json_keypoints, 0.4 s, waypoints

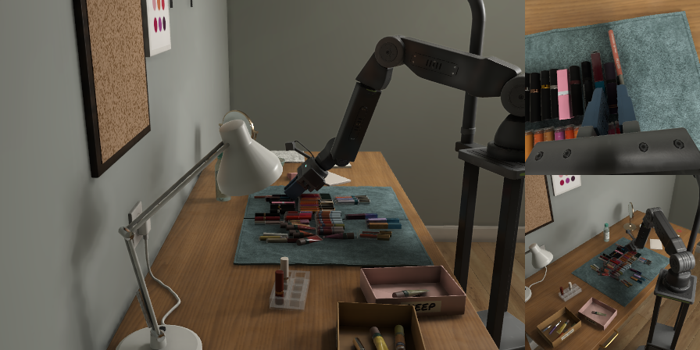R 384 -449 722, 65 -28 -71, -33 -94 7, 15. Camera 920 1005 1247, -28 -91 -29, -95 30 -1
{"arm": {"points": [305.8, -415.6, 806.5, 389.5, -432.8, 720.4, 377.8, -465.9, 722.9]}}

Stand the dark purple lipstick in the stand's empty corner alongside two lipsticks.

{"arm": {"points": [305.8, -415.4, 814.2, 388.5, -435.5, 728.3, 378.8, -463.1, 730.5]}}
